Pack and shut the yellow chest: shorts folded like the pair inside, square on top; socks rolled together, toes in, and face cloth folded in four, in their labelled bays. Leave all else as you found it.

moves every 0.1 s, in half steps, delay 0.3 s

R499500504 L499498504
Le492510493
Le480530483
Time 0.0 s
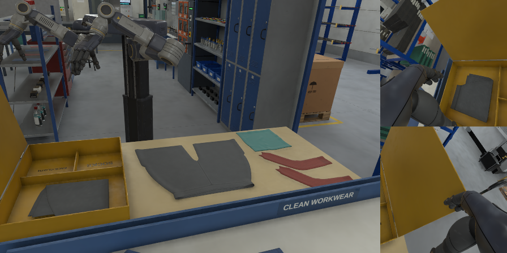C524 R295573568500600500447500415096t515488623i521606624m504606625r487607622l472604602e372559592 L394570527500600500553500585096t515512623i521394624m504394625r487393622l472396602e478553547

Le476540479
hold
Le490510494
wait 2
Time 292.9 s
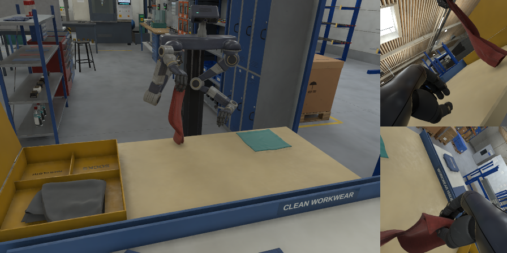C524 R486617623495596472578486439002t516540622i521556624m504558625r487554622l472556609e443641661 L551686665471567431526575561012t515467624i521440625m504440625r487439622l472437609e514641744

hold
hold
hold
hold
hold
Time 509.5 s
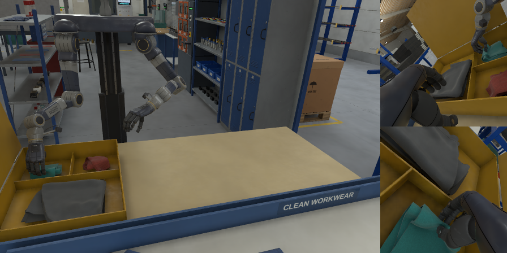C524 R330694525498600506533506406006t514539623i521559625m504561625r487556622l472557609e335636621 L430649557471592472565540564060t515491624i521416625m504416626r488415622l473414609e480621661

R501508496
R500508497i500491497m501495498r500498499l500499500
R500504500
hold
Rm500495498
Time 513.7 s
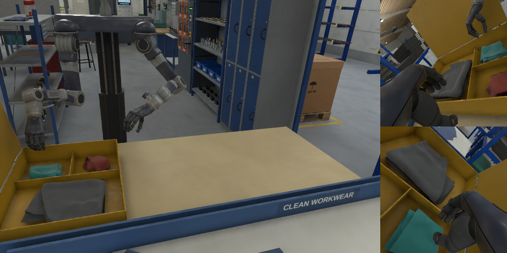C524 R330663535500600499536499407030t515525624i521569625m504569625r487570622l473572609e335637629 L430649557472592472565540565060t515491624i521416625m504416626r488415622l473414609e480621661

R485460535491498498500l500503500 L507496514500496500500
R483460535491498495500 L505498515
R480460535491498495500 L505498515503496500500
R478458537490500496500 L505496515
R478456537488500495500 L507496517501496498500
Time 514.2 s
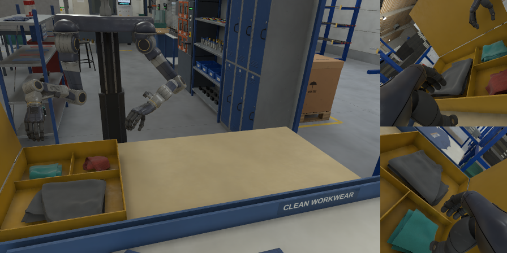C524 R326652544504599490537490408059t515510624i521584625m504584625r487585622l473587609e335637636 L432648560472592471563540567060t515491624i521416625m504416626r488415622l473414609e480622666

R477456538488498495500 L508496518
R474456539488498495500 L508496518500496500500
R473456540488498495500 L507496519501494498500
R469454542488498495500 L506496518501494498500
R465454544487500494500 L507496519
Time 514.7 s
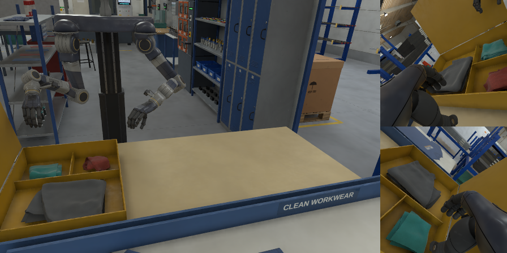C524 R320640553508598479537478410060t515510624i521584625m504584625r487585622l473587610e337637641 L435648565474592471561539569060t515491624i521416625m504416626r488415622l473414609e479622671

R459454547487500494500 L507496519500496500500
R452456549487500494500 L509496521501494498500
R445454548485500493500 L509494521503494500500
R442456545485500493500 L508496518503496500500
R454468534491500495500 L505498515
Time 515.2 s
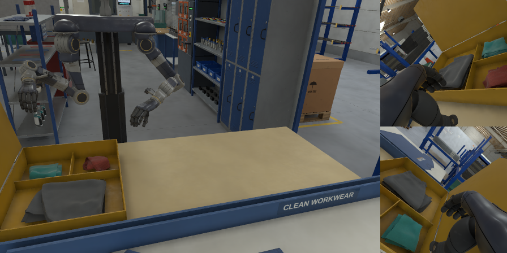C524 R310628565513593467536464414060t515510624i521584625m504584625r487585622l473587610e338637637 L437647569476593470557538573060t515491624i521416625m504416626r488415622l473414609e477622677

R469480521495498496500e473498464 L504498511500498500500
R474482515495498496500e472498486 L503498508
R474482515494500498500e470500503 L502496510500498500500
R476484516494500498500e471500512 L504496511501498498500
R467478516493500496500e461498514 L505498512501496498500
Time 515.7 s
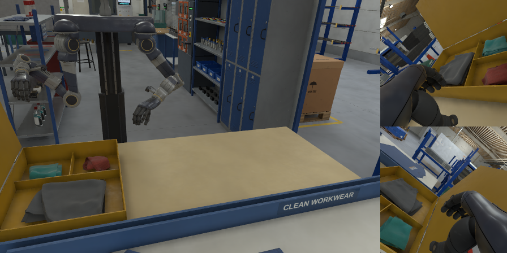C524 R299619573518589458535455418060t515510624i521584625m504584625r487585622l473587610e331637626 L439646573477593471555537575060t515491624i521416625m504416626r488415622l473414609e476621681

R453468517488502495500e448496511 L507498517
R446464517485502493500e444492507 L507496519500496500500
R447460507484500491500 L509496521501494498500
R447460497481498491500 L510496522501494498500
R445462490477498490500 L510496522501496498500e509484523
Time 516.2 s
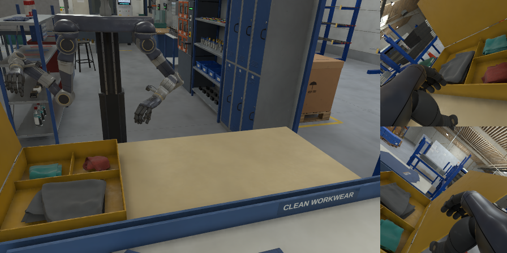C524 R289612576521584450533446422060t515510624i521584625m504584625r487585622l473587610e319636629 L440646576479593470553536577060t515491624i521416625m504416626r488415622l473414609e476621685

R442462487475498489500 L511494520501496498500e517478523
R441462483475496489500 L511496520503494500500e514476523
R441464483475496489500 L510496522502494501500e512478523
R444466483475498489500 L509496521500496500500e512478523
R448468484475498489500 L509496521501494498500e512476523
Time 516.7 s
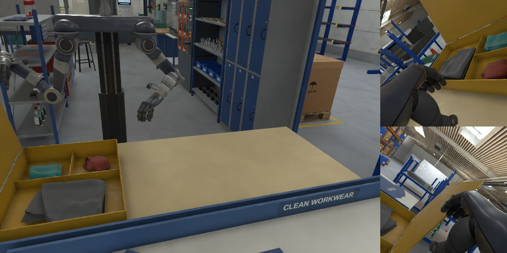C524 R274600572530569435528428437060t515510624i521584625m504584625r487585622l473587610e306631625 L444645582481594471549534580060t515491624i521416625m504416626r488415622l473414609e477616692

R453470483477498490500 L509494521501494498500e510476522
R462474486478498489500 L510496519501496498500e511476520
R471478488478498489500 L510496519500496500500e514472520
R479480487479496490500 L510498519502496501500e517468520
R485480484479496490500 L510498519503496500500e520464517
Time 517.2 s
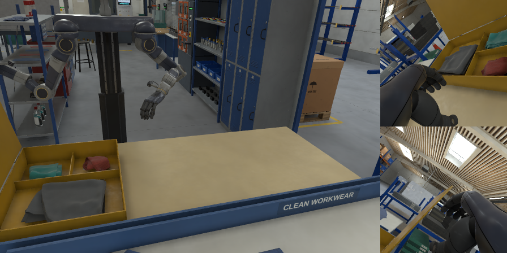C524 R261591567539549422521413456060t515510624i521584625m504584625r487585622l473587610e297627621 L446643587484594471545533583060t515491624i521416625m504416626r488415622l473414609e481610698

R490482478481494489500 L508496518501496498500e524458515
R494486473481494489500 L508496518500496500500e524458515
R495486469482496490500 L508496518500496500500e521460513
R498488466484496491500 L510496516500496500500e516462512
R502488464484494491500 L508498515501496498500e516464509
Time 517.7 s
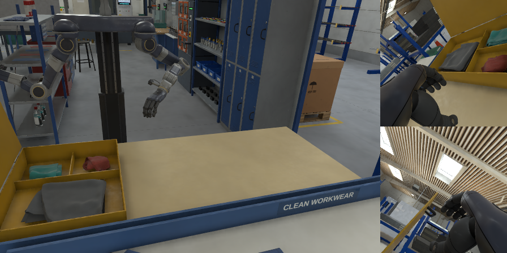C524 R257586561547529417513404474060t515510624i521584625m504584625r487585622l473587610e295625617 L448643591485595471542532585060t515491624i521416625m504416626r488415622l473414609e486600703

R505490464484494491500 L508498515501496498500e515466507
R505492464485496490500 L507496514500496500500e512466508
R505492464487496491500 L507498514500496500500e510468506
R508492467485496493500 L507498514e509470505
R509494468487496494500 L505498512500498500500e509472505
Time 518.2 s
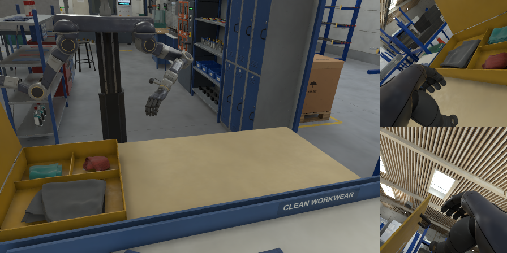C524 R257582550553512416505401490060t515510624i521584625m504584625r487585622l473587610e296623612 L451642595487595471539532587060t515491624i521416625m504416626r488415622l473414609e490590705

R507496477490498494500 L504498511e506478502
R504498490 L502498507501498498500e504490501
Le502498501
L500500503500500500500
hold
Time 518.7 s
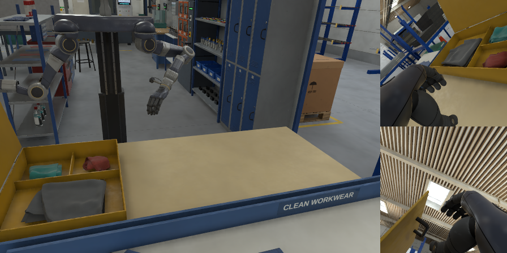C524 R259581543556500417500400500060t515510624i521584625m504584625r487585622l473587610e297622607 L452642597488595472537531588060t515491624i521416625m504416626r488415622l473414609e492584706

hold
hold
hold
L503500503
hold
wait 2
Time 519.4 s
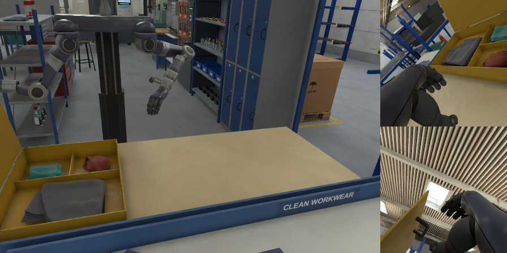C524 R259581543555500417500400500060t515510624i521584625m504584625r487585622l473587610e297622608 L452642597488595472537531588060t515491624i521416625m504416626r488415622l473414609e492583706

R500496500501496498500t500502500r500495500l500495500
R501492496500492497500t500507500i500497500m500498500
R504490493498490496500t500504500m500497500r500497500l500499499
R505492491500488494500t500504500m500498500r500499500l500499499
R508492488502488494500t501511499i500494500m500496500l500499500
R509490484502486494500t500502500i500498500m500499500
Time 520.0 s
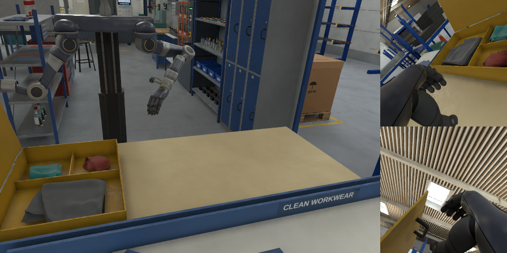C524 R259580542559499419499400500054t515513625i521583625m504583625r487580622l473583610e296621606 L452642597488595472537531588060t515491624i521416625m504416626r488415622l473414609e492583706

R511492481500486494500t500497500m500498500
R513492479500486494500
R514492478501486493500
R517492475501484493500
R517494475501484493500
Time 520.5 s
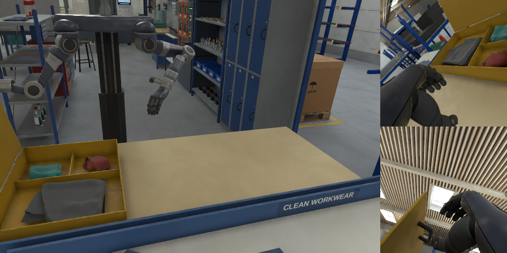C524 R262578537568496427493400498048t515517624i521579626m504580625r487580622l473582609e294618602 L452642597488595472537531588060t515491624i521416625m504416626r488415622l473414609e492583706

R517496475501486493500
R518496473500486494500
R521498473498486496500
R522498472498488496500
R522498472500490497500
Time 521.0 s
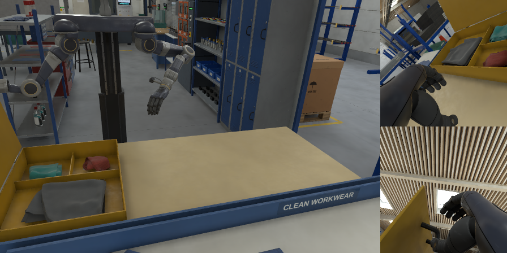C524 R266577530578492438487401496049t515515624i521579625m504579625r487580622l473582609e293613597 L452642597488595472537531588060t515491624i521416625m504416626r488415622l473414609e492583706

R522498474500490497500
R518498479500490497500
R512498489
hold
hold
